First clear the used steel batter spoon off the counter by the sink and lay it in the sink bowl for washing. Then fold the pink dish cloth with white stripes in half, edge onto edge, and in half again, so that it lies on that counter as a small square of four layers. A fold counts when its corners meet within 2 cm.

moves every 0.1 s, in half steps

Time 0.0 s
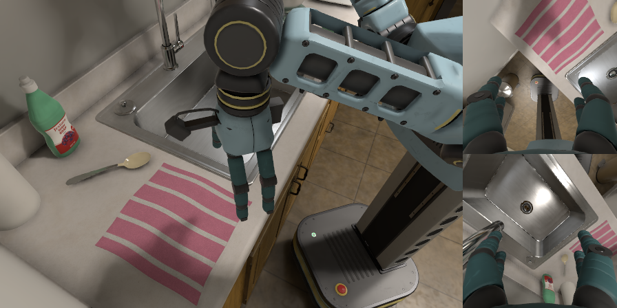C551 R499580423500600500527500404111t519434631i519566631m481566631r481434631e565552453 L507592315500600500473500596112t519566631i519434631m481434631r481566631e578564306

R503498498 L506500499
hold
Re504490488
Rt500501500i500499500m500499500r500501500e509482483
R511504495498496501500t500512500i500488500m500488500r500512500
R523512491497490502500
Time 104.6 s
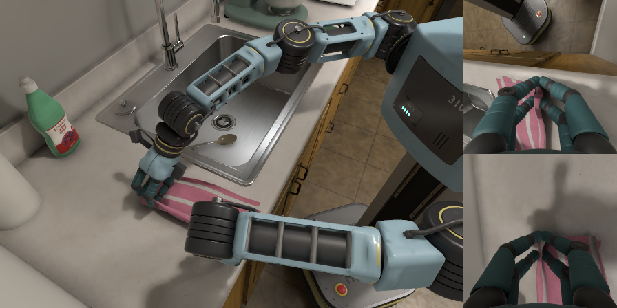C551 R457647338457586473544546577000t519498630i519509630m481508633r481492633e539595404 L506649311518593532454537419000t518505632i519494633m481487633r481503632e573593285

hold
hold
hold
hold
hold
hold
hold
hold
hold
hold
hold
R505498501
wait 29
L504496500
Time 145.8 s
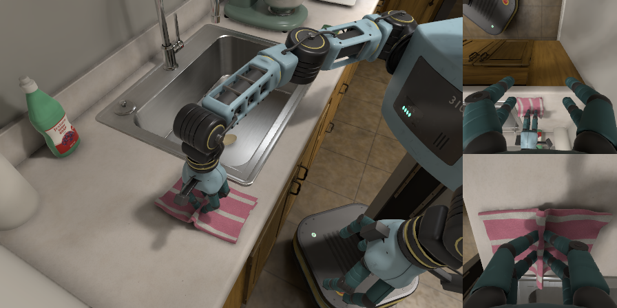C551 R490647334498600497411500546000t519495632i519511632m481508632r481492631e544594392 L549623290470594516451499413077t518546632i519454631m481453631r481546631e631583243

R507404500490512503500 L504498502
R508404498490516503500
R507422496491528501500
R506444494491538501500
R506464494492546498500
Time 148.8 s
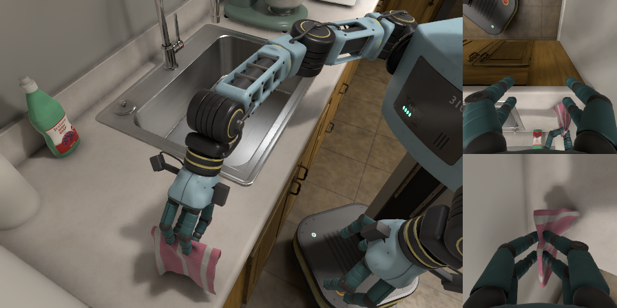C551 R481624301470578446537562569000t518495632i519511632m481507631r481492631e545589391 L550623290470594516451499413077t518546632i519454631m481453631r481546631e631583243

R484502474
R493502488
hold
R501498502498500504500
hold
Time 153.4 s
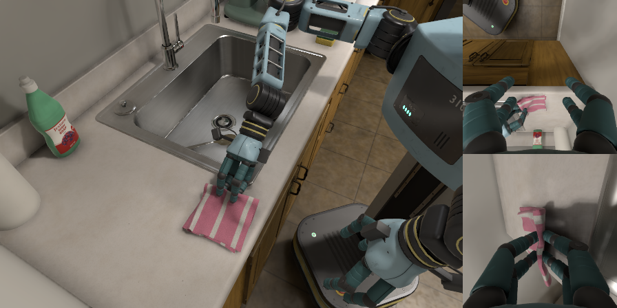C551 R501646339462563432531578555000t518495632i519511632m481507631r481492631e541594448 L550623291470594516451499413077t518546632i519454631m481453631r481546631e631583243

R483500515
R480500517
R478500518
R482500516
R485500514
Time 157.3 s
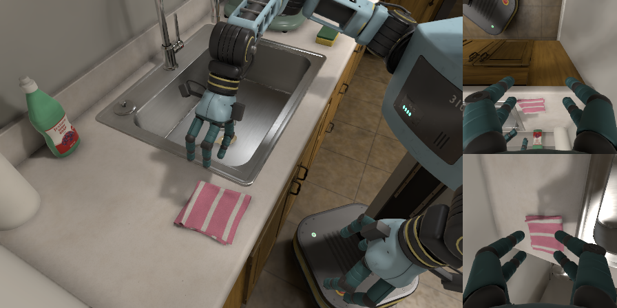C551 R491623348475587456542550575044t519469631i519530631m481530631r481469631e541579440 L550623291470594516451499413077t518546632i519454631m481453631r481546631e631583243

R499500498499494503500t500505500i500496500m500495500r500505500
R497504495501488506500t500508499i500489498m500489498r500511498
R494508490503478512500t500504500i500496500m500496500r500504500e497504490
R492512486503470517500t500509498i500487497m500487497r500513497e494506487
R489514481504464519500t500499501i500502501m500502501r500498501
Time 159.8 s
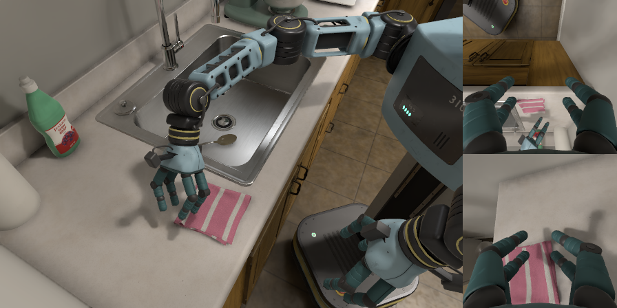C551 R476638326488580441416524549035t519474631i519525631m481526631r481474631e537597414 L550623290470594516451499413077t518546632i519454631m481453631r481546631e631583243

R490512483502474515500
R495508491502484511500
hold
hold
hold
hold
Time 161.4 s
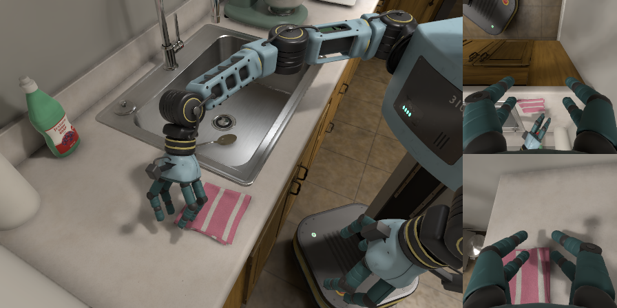C551 R475643323489580441410517539035t519474631i519525631m481526631r481474631e538600408 L550623290470594516451499413077t518546632i519454631m481453631r481546631e631583243

R499528498
R498520501
Rt500501500i500499500r500501500
R499504505t500506498i500492498m500493498r500508498
R499502505t500505500i500495500m500495500r500505500
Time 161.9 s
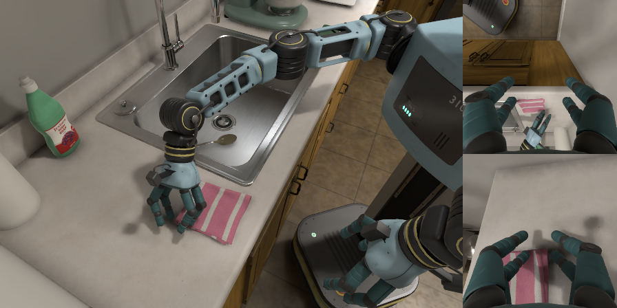C551 R474647323489580441410517539032t519476631i519524631m481525631r481476631e538602406 L550623290470594516451499413077t518546632i519454631m481453631r481546631e631583243

R497500507t500505500i500496500r500504500
Rt500500501m500499500r500502500
Rt500508498i500487496m500488497r500513496
Rt500514495i500478491m500478492r500523491
Rt500500501i500502501m500501501r500498501
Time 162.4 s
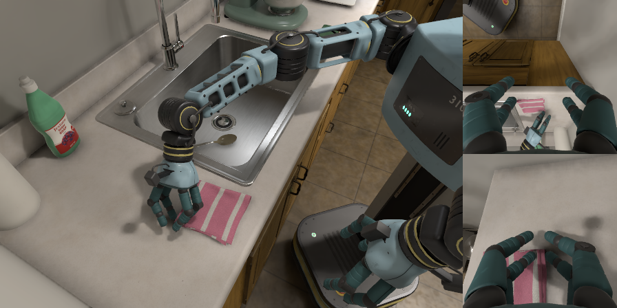C551 R473647323489580441410517539015t519483630i519515629m481516629r481485629e538602405 L550623290470594516451499413077t518546632i519454631m481453631r481546631e631583243

R502500503t500498501i500504502m500504502r500496502
Rt500495502i500510504m500509504r500490504
Rt500501500i500501501m500500501r500500501
Rt500507498i500490497m500490497r500510497
Rt500502499i500496499m500496499r500504499
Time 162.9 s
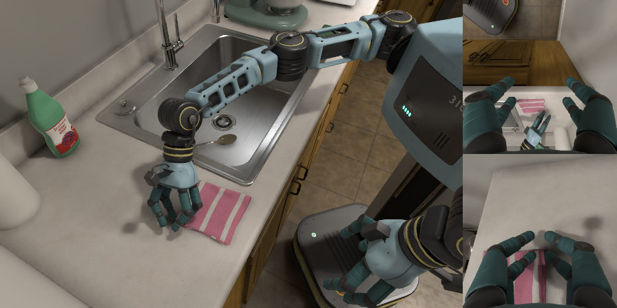C551 R473647323489580441410517539010t519486630i519513630m481513630r481488630e538602405 L550623290470594516451499413077t518546632i519454631m481453631r481546631e631583243

Rt500509497i500487495m500486495r500513495
Rt500497502i500505502m500504502r500495502
Rt500497502i500506503r500494503
Rm500507503r500493503
Rm500504502
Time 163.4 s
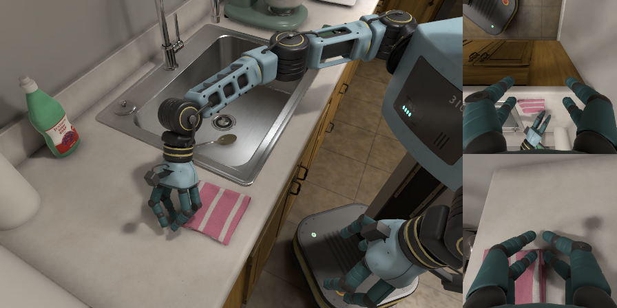C551 R473647323489580441410517539010t519486631i519513630m481513631r481487631e538602405 L550623290470594516451499413077t518546632i519454631m481453631r481546631e631583243

Rm500502500r500498500
hold
hold
R500498504
hold
R499498505
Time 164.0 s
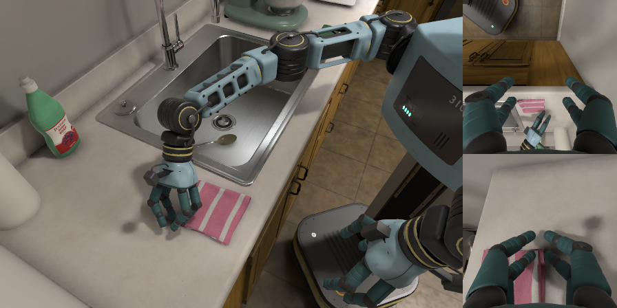C551 R473647324489580441410517539011t519486631i519514631m481515631r481485631e538602405 L550623290470594516451499413077t518546632i519454631m481453631r481546631e631583243

R500496504
R503484505
R507468508
R512444516501500502500
R518426526507500503500t500493500i500507500m500506500r500494500
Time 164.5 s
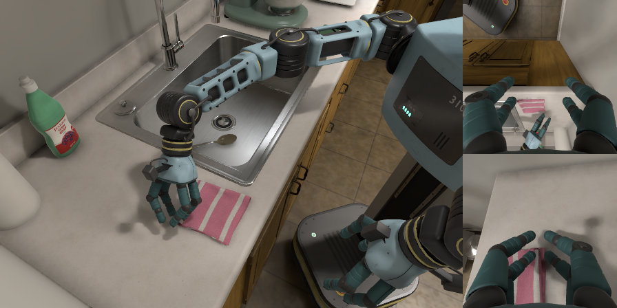C551 R473642324489580441410517540012t519486631i519514631m481515631r481485631e538600406 L550623290470594516451499413077t518546632i519454631m481453631r481546631e631583243

R522412540513500506500t500481500i500519500m500518500r500482500
R525408553520500509500t500471500i500529500m500529500r500471500
R526406562523500512500t500465500i500536500m500536500r500464500
R526406566523498512500t500466500i500537500m500537500r500463500
R523408565523498512500i500527499
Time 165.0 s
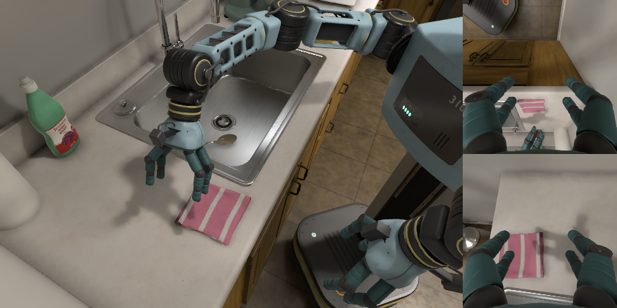C551 R477625334483586451409506541099t519441632i519557633m481557632r481443632e537589417 L550623290470594516451499413077t518546632i519454631m481453631r481546631e631583243

R523414561523500512500t500488499e512436532
R519426551521500508500
R516442542518500506500
R512462528
hold
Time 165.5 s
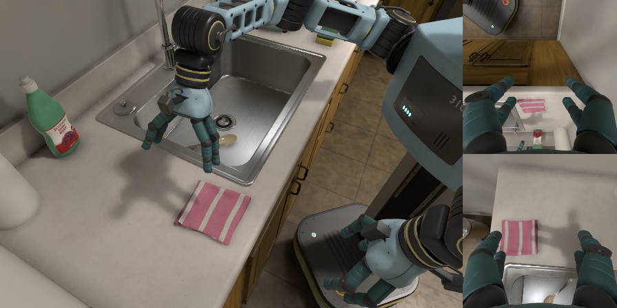C551 R480614343479590461409496541111t519434631i519566631m481566631r481434631e539580423 L550623290470594516451499413077t518546632i519454631m481453631r481546631e631583243

R503492510503500501500
hold
R502498503
hold
hold
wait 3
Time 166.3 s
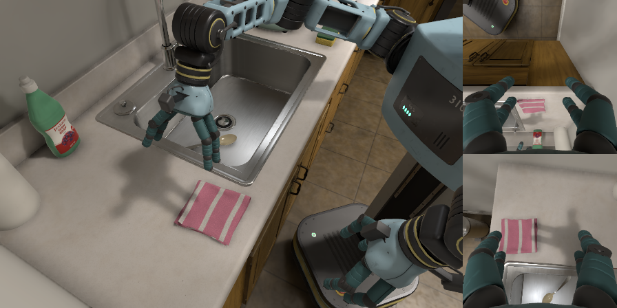C551 R480613343479590462409496541111t519434631i519566631m481566631r481434631e539579423 L550623290470594516451499413077t518546632i519454631m481453631r481546631e631583243

hold
hold
hold
hold
hold
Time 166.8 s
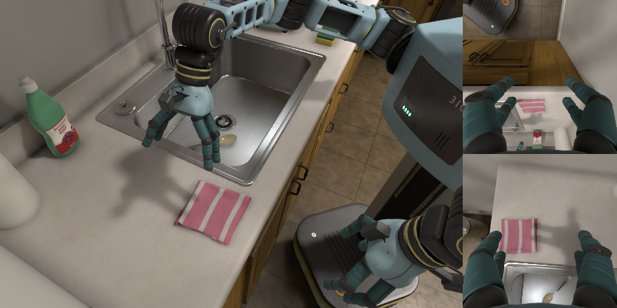C551 R480613343479590462409496541111t519434631i519566631m481566631r481434631e539579423 L550623290470594516451499413077t518546632i519454631m481453631r481546631e631583243

hold
hold
hold
hold
hold
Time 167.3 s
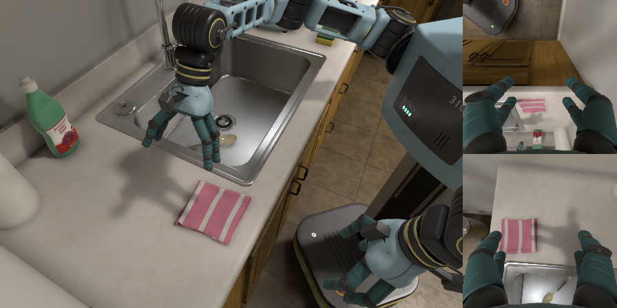C551 R480613343479590462409496541111t519434631i519566631m481566631r481434631e539579423 L550623290470594516451499413077t518546632i519454631m481453631r481546631e631583243

done
